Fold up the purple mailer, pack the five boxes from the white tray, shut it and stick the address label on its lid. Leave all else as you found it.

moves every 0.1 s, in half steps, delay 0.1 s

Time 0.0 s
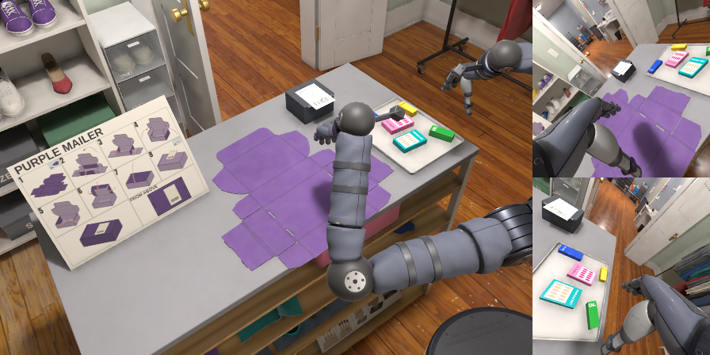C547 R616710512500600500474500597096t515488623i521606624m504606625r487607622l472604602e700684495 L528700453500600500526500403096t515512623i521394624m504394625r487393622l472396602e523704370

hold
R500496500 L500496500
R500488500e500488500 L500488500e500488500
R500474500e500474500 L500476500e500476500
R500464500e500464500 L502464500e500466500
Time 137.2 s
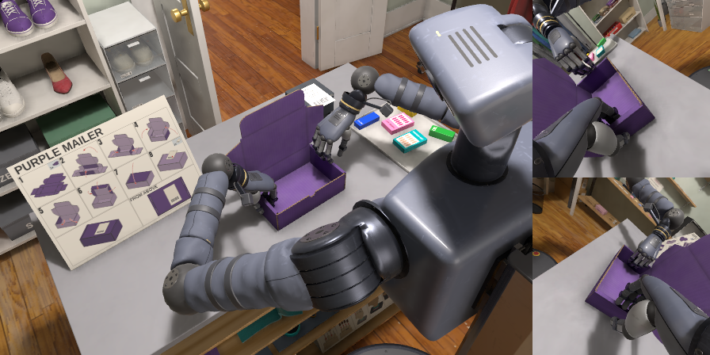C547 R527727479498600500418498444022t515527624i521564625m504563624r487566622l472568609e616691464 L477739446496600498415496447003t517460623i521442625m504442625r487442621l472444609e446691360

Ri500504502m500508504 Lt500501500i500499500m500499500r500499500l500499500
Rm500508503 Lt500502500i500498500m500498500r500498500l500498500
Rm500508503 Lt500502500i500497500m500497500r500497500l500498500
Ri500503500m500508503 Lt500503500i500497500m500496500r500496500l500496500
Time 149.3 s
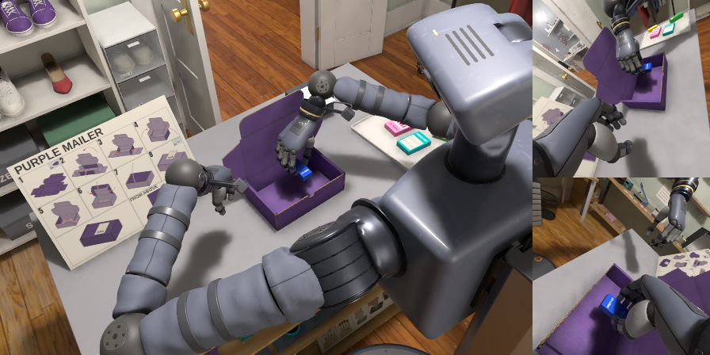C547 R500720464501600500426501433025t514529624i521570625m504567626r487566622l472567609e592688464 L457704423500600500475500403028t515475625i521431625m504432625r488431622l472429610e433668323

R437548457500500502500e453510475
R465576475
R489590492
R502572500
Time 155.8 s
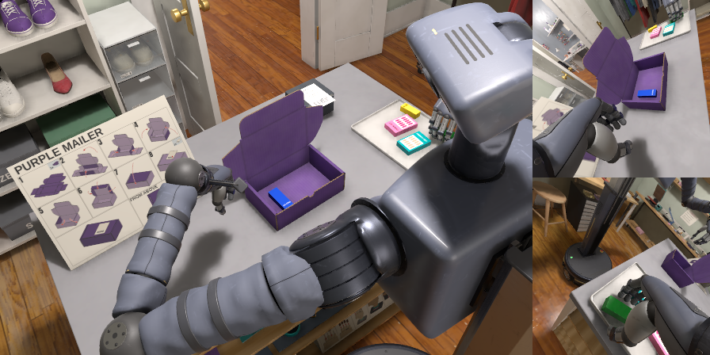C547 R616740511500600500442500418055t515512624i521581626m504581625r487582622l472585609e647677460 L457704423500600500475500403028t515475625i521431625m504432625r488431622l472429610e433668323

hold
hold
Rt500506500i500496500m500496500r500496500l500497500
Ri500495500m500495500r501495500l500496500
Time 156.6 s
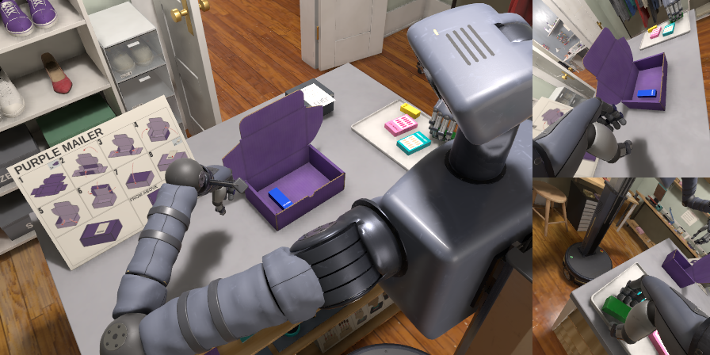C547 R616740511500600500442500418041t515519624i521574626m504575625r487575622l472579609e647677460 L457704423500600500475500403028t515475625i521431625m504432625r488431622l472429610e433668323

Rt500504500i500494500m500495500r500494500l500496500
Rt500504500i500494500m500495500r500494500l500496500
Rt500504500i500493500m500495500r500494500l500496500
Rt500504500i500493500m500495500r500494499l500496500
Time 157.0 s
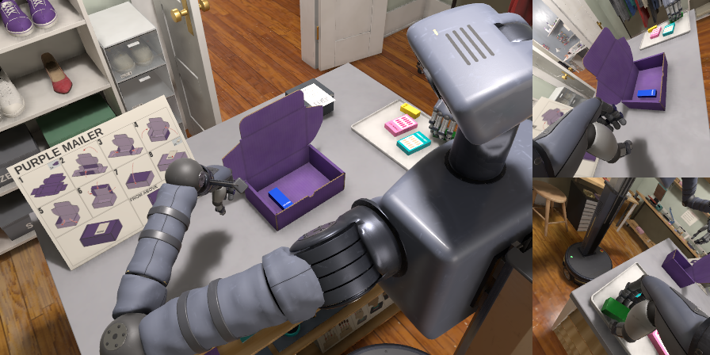C547 R616740511500600500442500418030t515522624i521567626m504568625r487568622l473574609e647677460 L457704423500600500475500403028t515475625i521431625m504432625r488431622l472429610e433668323

Rt500505500i500493500m500495500r500494499l500495500
Rt500505500i500498499m500495500r500494500l500495500
Rt500501500m500495500l500495500 L500500500
Rm500494500r500501500l500495500
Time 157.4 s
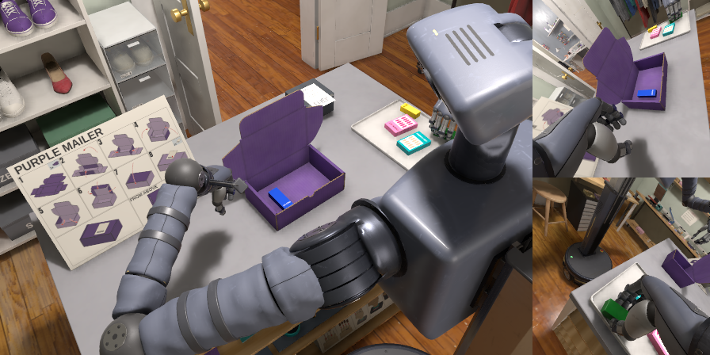C547 R616740511500600500442500418023t515524625i521563626m504563626r487561622l473568609e647677460 L457704423500600500475500403028t515475625i521431625m504432625r488431622l472429610e433668323

Rt500506499i499495499m500499499r500498499l500490500
Rt501514497i499492498m500499498
R502502500t501520495i499489498m500497498
Rt502521494i500490497
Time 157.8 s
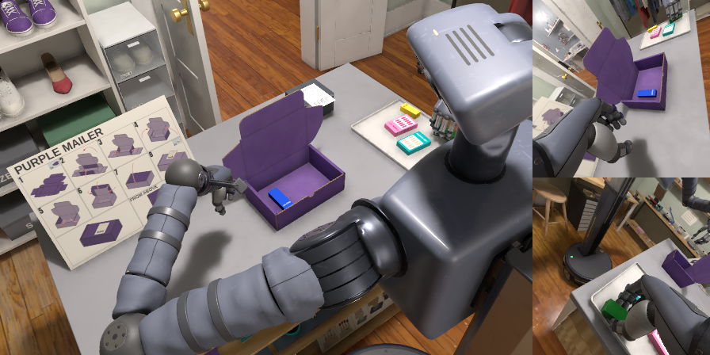C547 R616740511500600500442500418022t515525625i521562625m504562625r487560622l472558610e647677460 L457704423500600500475500403028t515475625i521431625m504432625r488431622l472429610e433668323

Ri500489497m501495499r501498499
Rt501519495m501495498r501497499
hold
Rr500498499
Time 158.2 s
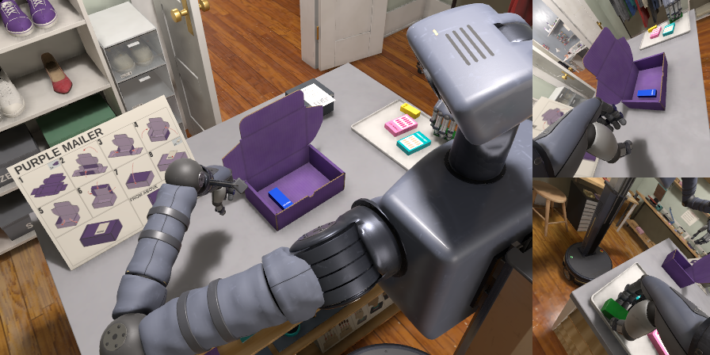C547 R616740511500600500442500418021t515526625i521562626m504561625r488560621l473557609e647677460 L457704423500600500475500403028t515475625i521431625m504432625r488431622l472429610e433668323

hold
R500494500
R498456500
R490418499
R465418489500504500500e520472501
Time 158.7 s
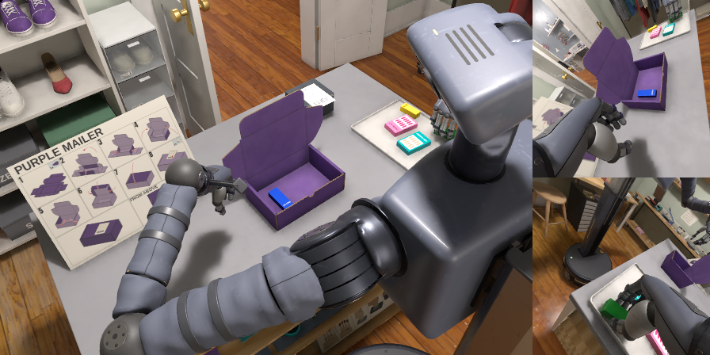C547 R616737511500600500442500418021t515526625i521562626m504561625r487561621l473557609e649676460 L457704423500600500475500403028t515475625i521431625m504432625r488431622l472429610e433668323

R432440478500508500500
R411466473500512500500
R401486472500512500500
R399494472498512500500
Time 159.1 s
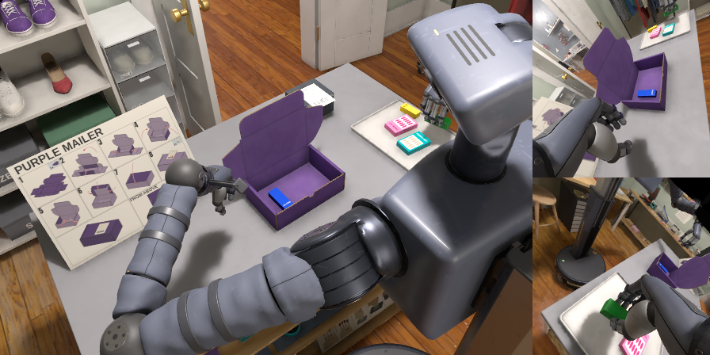C547 R603723507500600501438501421021t515526625i521562626m504561625r487561621l473557609e651673460 L457704423500600500475500403028t515475625i521431625m504432625r488431622l472429610e433668323

R399494470498512502500
R399494470500512502500
R399494470502512500500
R399494470500512500500e460516512
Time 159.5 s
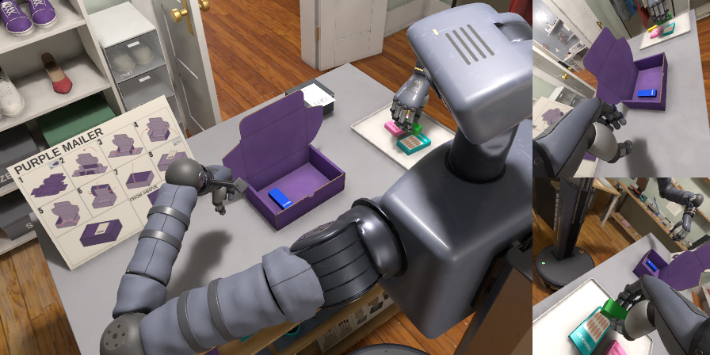C547 R581722501500600500431500427021t515526625i521562626m504561625r487561621l473557609e644678462 L457704423500600500475500403028t515475625i521431625m504432625r488431622l472429610e433668323

R399494470500512502500e456514514
R399494472500512502500
R399494472500512502500
R399494470502512500500
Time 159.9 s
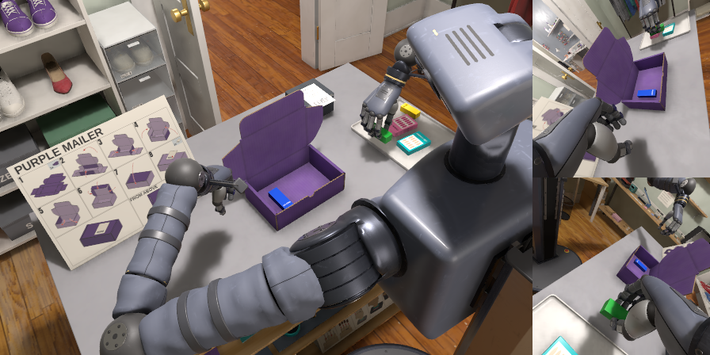C547 R558720494501600500425500434021t515526625i521562626m504561625r487561621l473557609e634682465 L457704423500600500474500403028t515475625i521431625m504432625r488431622l472429610e433668323

R400494468502512500500
R402494462500510502500
R405496454500508502500
R410498449
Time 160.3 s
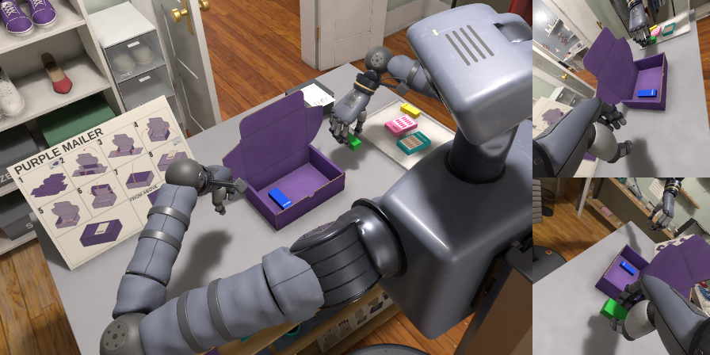C547 R536719487501600499419500441021t515526625i521562626m504561625r487561621l473557609e620685466 L457704423500600500475500403028t515475625i521431625m504432625r488431622l472429610e433668323

R413500443
R414502439
R414502439
R414502439
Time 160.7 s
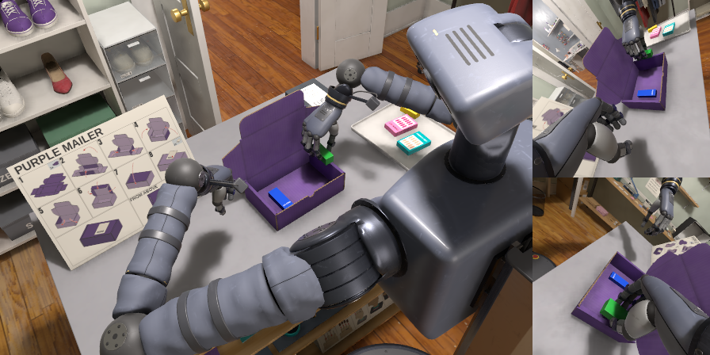C547 R516719475500600500418500442021t515526625i521562626m504561625r487561621l473557609e606688466 L457704423500600500475500403028t515475625i521431625m504432625r488431622l472429610e433668323

R413502441e431498490
R415508442
R423520445
R447554460
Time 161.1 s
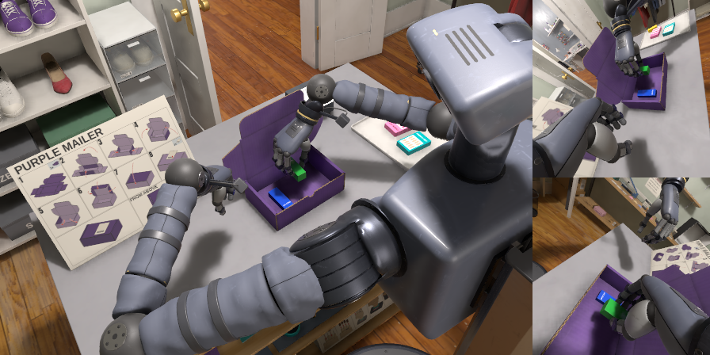C547 R497720462500600500418500442021t515526625i521562626m504561625r487561621l473557609e590688463 L457704423500600500475500403028t515475625i521431625m504432625r488431622l472429610e433668323

R474580482
R495568495
R502540500
R502518500
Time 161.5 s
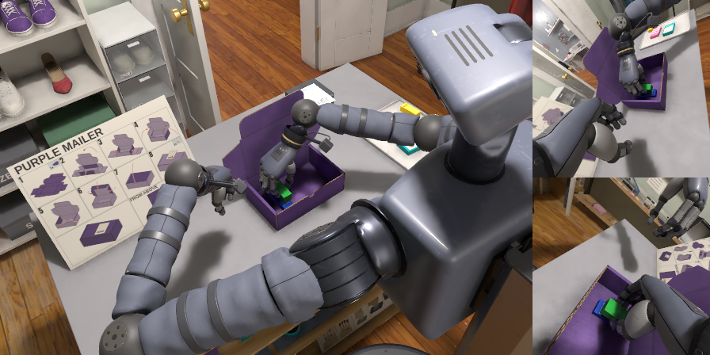C547 R489734456500600500418500442021t515526625i521562626m504561625r487561621l473557609e584693458 L457704423500600500475500403028t515475625i521431625m504432625r488431622l472429610e433668323

hold
hold
hold
Rt500514497i500491498m500497499r500499500
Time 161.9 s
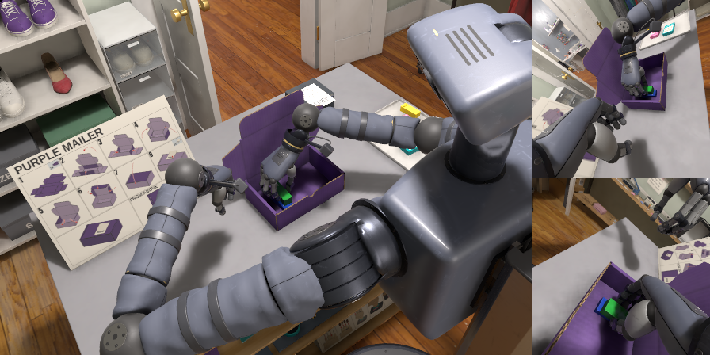C547 R489736456500600500418500442021t515526625i521562626m504561625r487561621l473557609e584694457 L457704423500600500474500403028t515475625i521431625m504432625r488431622l472429610e433668323

Rt500505499i500497499m500499499
Rt500499500i500501500m500501500r500501500l500501500
Rt500498500i500502500m500502500r500502500l500503500
Rt500497500i500504500m500503500r500504500l500504500
Rt500496500i500504500m500505500r500505500l500505500
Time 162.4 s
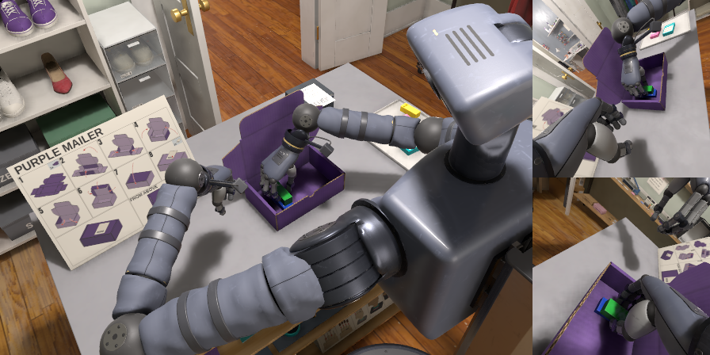C547 R489736456500600500418500442025t515523625i522563626m504563625r487562621l473559609e584694457 L457704423500600500475500403028t515475625i521431625m504432625r488431622l472429610e433668323

Rt500496500i500508500m500508500r500509500l500510500
Rt500500499i499506499m500506500r500507500
Rt500502500l500509500
Rt500502500
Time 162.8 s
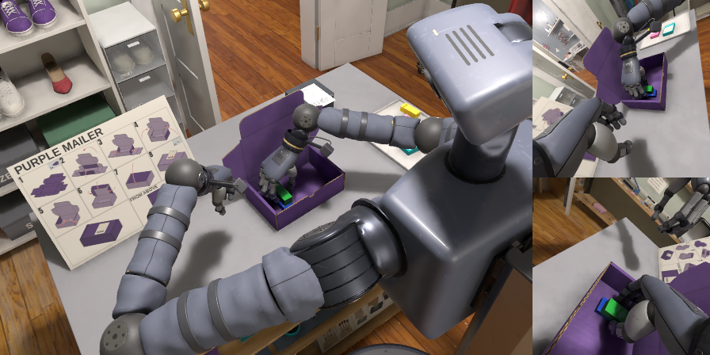C547 R489736456500600500418500442035t515520625i521570626m504570625r487570622l473568610e584694457 L457704423500600500475500403028t515475625i521431625m504432625r488431622l472429610e433668323

hold
hold
R502460502
R504428503i500499500
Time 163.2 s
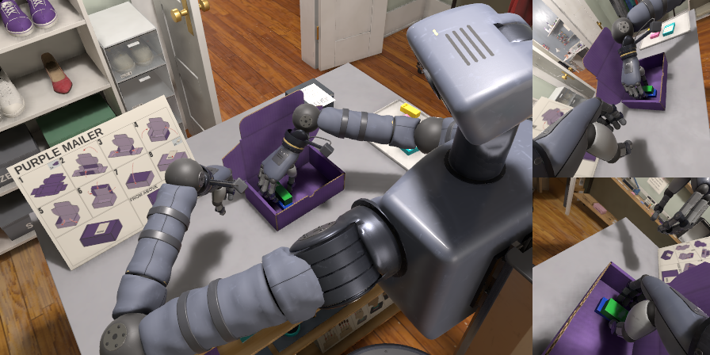C547 R489736456500600500418500442035t515522625i521572625m504571625r487571622l473573610e584694457 L457704423500600500475500403028t515475625i521431625m504432625r488431622l472429610e433668323

R502446502
R500482500
hold
hold
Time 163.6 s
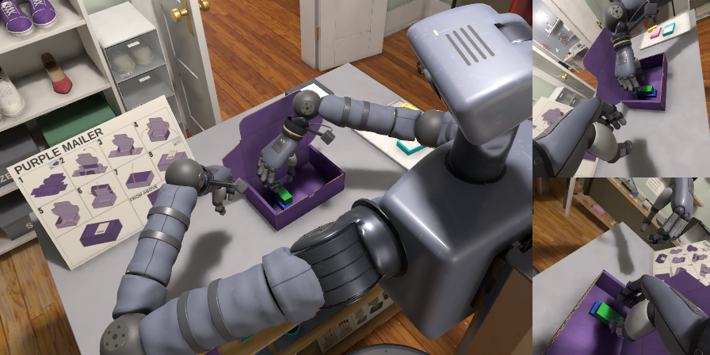C547 R490726457500600500418500442034t515522625i521571625m504571625r487571622l473573610e584691460 L457704423500600500475500403028t515475625i521431625m504432625r488431622l472429610e433668323

R528486518t500496500i500505500m500504500r500504500l500505500
R557472536t500488500i500513500m500513500r500513500l500513500
R574478547t500483500i500518500m500517500r500518500l500514500
R578492549
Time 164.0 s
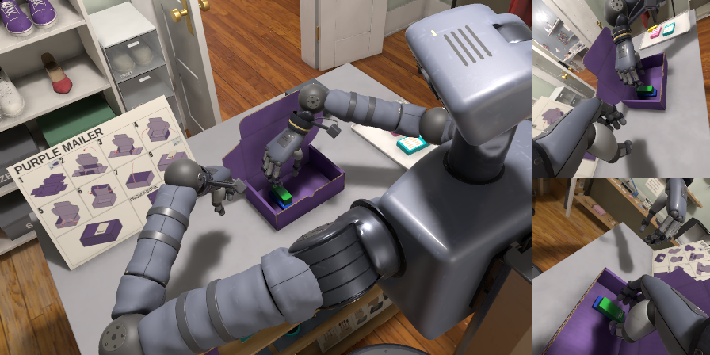C547 R495723461500600500418500442043t515518625i521576625m504576625r487576622l473579610e589690462 L457704423500600500475500403028t515475625i521431625m504432625r488431622l472429610e433668323

R576498551m500507500
R576498551l500503499
R576496549
R576496549
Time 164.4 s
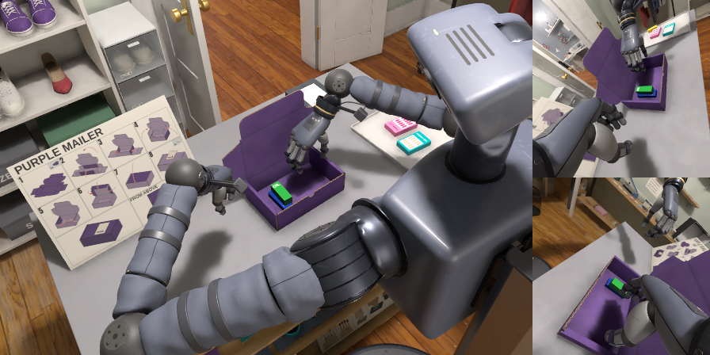C547 R512721472500600500418500442070t515505625i521589625m504589625r487590622l473589609e604689465 L457704423500600500474500403028t515475625i521431625m504432625r488431622l472429610e433668323

R576498551
R578498549e560482506
R583500544500504498500
R584502536500512498500
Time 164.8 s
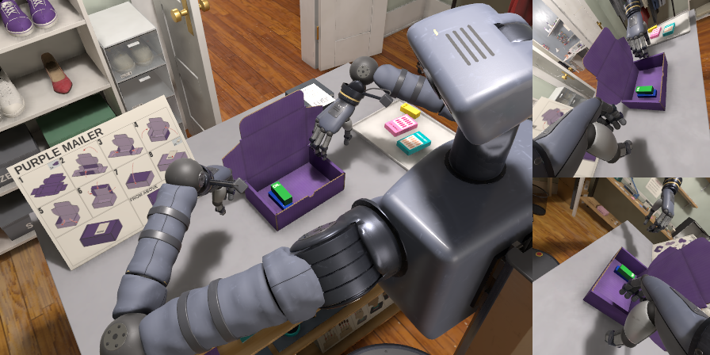C547 R529721482500600500418500442070t515504625i521589625m504589625r487590622l473591609e617687466 L457704423500600500475500403028t515475625i521431625m504432625r488431622l472429610e433668323

R571504526500528500500
R554502520500544500500
R546502517500550500500
R546502517500552500500
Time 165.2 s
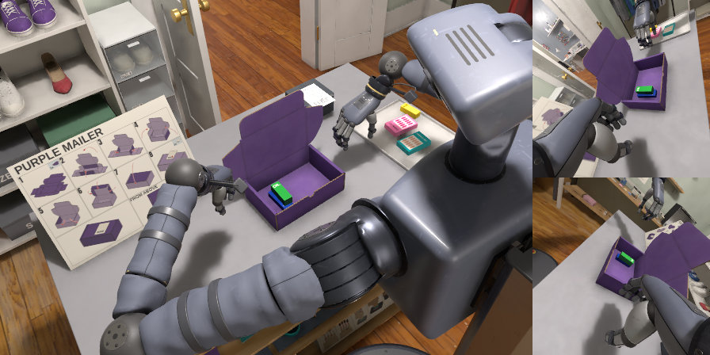C547 R545721489500600500408500460070t515504625i521589625m504589625r487590622l473591609e633685463 L457704423500600500475500403028t515475625i521431625m504432625r488431622l472429610e433668323

R546504517500552500500
R546502517500552500500
R546502517500550500500
R546502517500550500500
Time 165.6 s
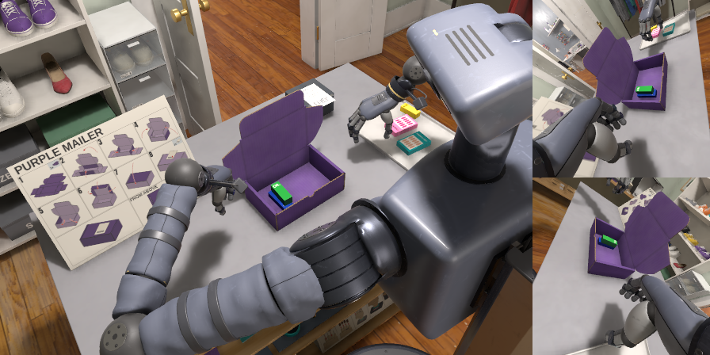C547 R555722493500600500400500499070t515504625i521590625m504589625r487590622l473591609e648683457 L457704423500600500475500403028t515475625i521431625m504432625r488431622l472429610e433668323

R546502517500552500500
R546504517500552500500
R546504517500552500500
R546504517500552500500
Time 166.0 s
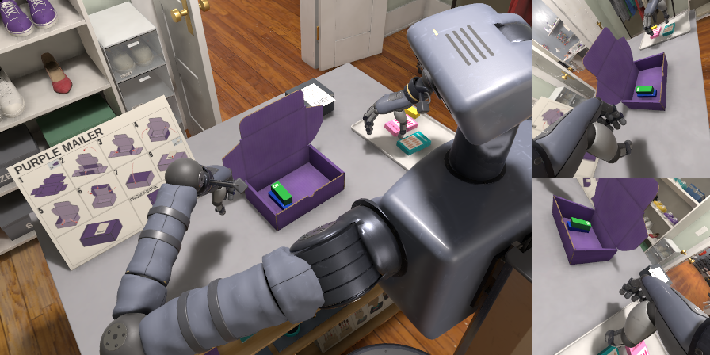C547 R566723496500600500407500538070t515504625i521590625m504589625r487590622l473591609e659679451 L457704423500600500475500403028t515475625i521431625m504432625r488431622l472429610e433668323

R546504517500552500500
R546506519500552500500
R546510517500552498500
R546514517500550498500
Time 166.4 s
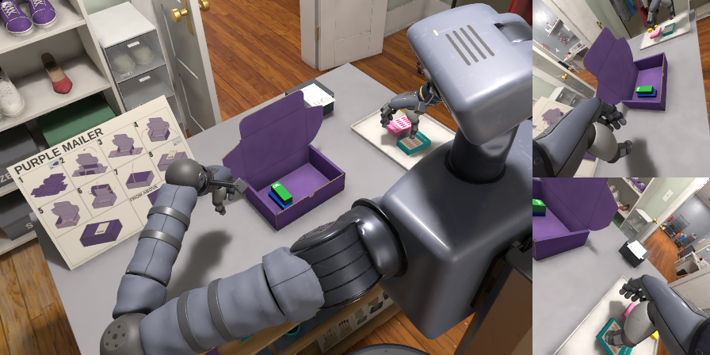C547 R576724500499600500429500571070t515504625i521589625m504589625r487590622l473591609e665675447 L457704423500600500475500403028t515475625i521431625m504432625r488431622l472429610e433668323

R552526519500540500500
R554534520500526500500
R537524513500514500500
hold
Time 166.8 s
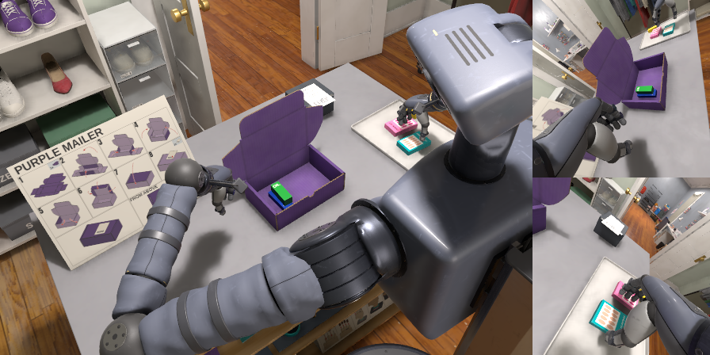C547 R587729504500600500453500588070t515504625i521590625m504589625r487590622l473591609e669673443 L457704423500600500474500403028t515475625i521431625m504432625r488431622l472429610e433668323

R500502500
hold
hold
hold
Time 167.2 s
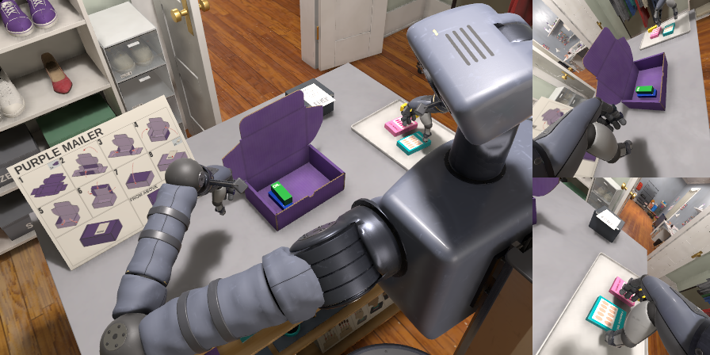C547 R588730505500600500455500589070t515504625i521590625m504589625r487590622l473591609e670673443 L457704423500600500475500403028t515475625i521431625m504432625r488431622l472429610e433668323

R498536500500496500500
R496570499500492500500
R498562500
R500536500500498500500
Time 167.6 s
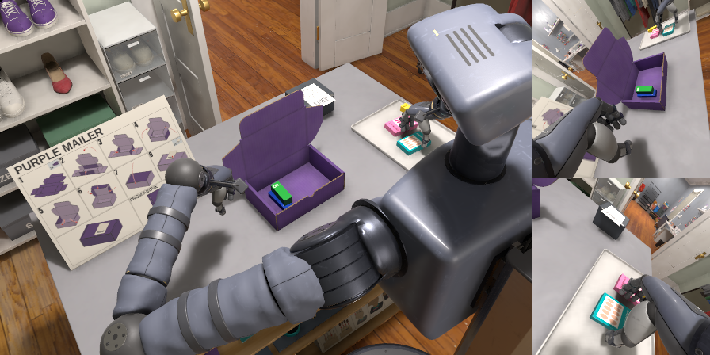C547 R588738505500600500453500588070t515504625i521590625m504589625r487590622l473591609e668677442 L457704423500600500475500403028t515475625i521431625m504432625r488431622l472429610e433668323

R500516500
hold
R500500500
hold
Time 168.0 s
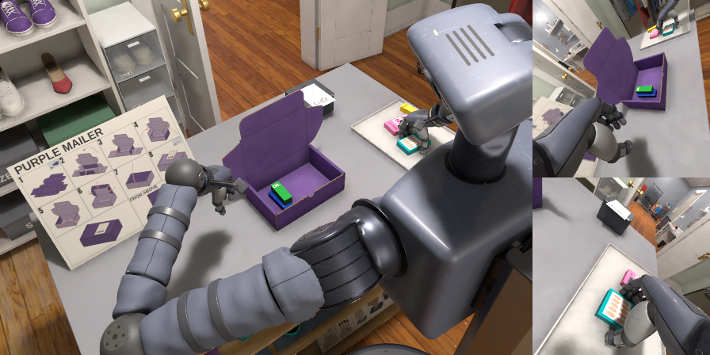C547 R588743505500600500452500588070t515504625i521590625m504589625r487590622l473591609e667679441 L457704423500600500475500403028t515475625i521431625m504432625r488431622l472429610e433668323

Rt500504500i500495500m500496500r500496500l500496500
Rt500505500i500494500m500495500r500495500l500495501
Rm500495500r500495500l500496500
Rt500504500i500495500m500495500r500495500l499501499
Rt500504500i500495500m500495500r500495500l499503498
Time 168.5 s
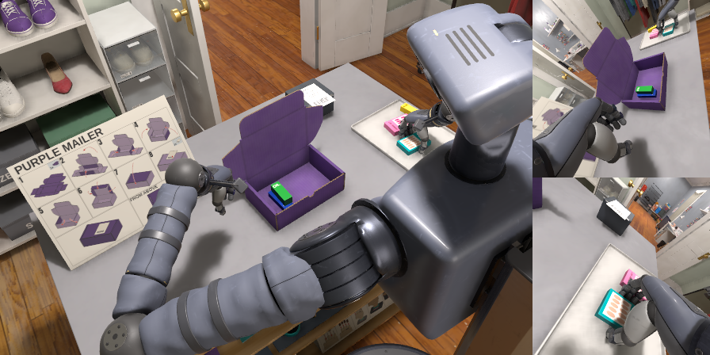C547 R588743505500600500452500588060t515509625i521584625m504584626r487585622l474582611e667679441 L457704423500600500475500403028t515475625i521431625m504432625r488431622l472429610e433668323

Rt500504500i500495500m500495500r500495500l499503498
Rt500504500i500495500m500495500r500495500l499508498
Rt500499500i501500500m500495500r500495500
Rt500502500i500499500m500499500r500494500
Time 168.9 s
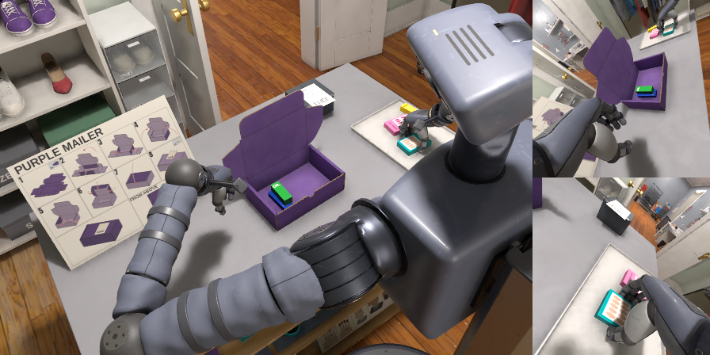C547 R588743505500600500452500588053t515511625i521579625m504579626r487579622l473586610e667679441 L457704423500600500475500403028t515475625i521431625m504432625r488431622l472429610e433668323

Rt500510499i500496500m500499499
Rt500518498i500492499m500498499r500498500
Rt500519498i500492499m500496499r500497499
Rt500518498i500490499m500494499
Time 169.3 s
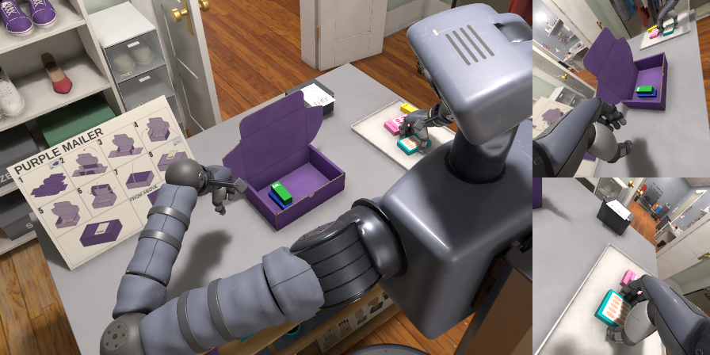C547 R588743505500600500452500588050t516513624i521578625m504578625r487577622l473590609e667679441 L457704423500600500475500403028t515475625i521431625m504432625r488431622l472429610e433668323

Rm500493499
hold
Rm500494499r501497500
hold
R500494500500498500500
R498458500500494500500
